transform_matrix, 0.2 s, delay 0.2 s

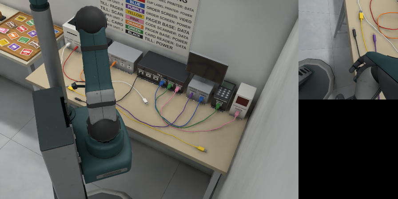R 73 291 924, -6 -60 -79, 8 79 -61, 39, tips 15 10 116, 15 85 117, 6 43 74. Base. Camera -59 -639 2039, 27 62 -74, 94 -33 6
matrix: -0.995 0.081 -0.061 0.073 0.102 0.791 -0.604 0.291 0.000 -0.607 -0.795 0.924; gripper: 0.039; thumb: 0.015 0.010 0.116; index: 0.015 0.085 0.117; middle: 0.006 0.043 0.074
base: 0.000 0.000 0.000

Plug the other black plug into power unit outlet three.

matrix: -0.995 0.081 -0.062 0.074 0.102 0.791 -0.603 0.291 0.000 -0.606 -0.795 0.924; gripper: 0.040; index: 0.015 0.084 0.117; middle: 0.006 0.044 0.074
base: -0.001 0.000 0.095
